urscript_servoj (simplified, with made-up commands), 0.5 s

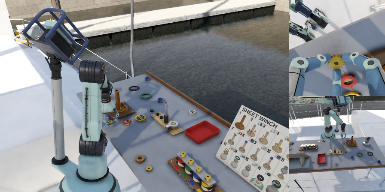R joints -37 -10 134 -13 46 30, 236 165 49, 4 -2 -100, 96 26 3, 27, tips 0 -22 146, 18 10 146, -20 11 146. Torso joints 140. Base. Camera -633 -838 941, 67 56 -49, 61 -79 -5
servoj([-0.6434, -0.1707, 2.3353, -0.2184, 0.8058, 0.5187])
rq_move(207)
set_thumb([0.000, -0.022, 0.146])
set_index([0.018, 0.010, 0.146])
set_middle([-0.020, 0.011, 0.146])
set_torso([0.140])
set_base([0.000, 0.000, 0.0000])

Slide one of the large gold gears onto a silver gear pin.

servoj([-0.8031, 0.1515, 1.8660, -0.2676, 1.0747, 0.5513])
rq_move(233)
set_thumb([0.000, -0.010, 0.141])
set_index([0.004, 0.002, 0.139])
set_middle([-0.005, 0.003, 0.139])
set_base([0.000, 0.000, -0.0003])
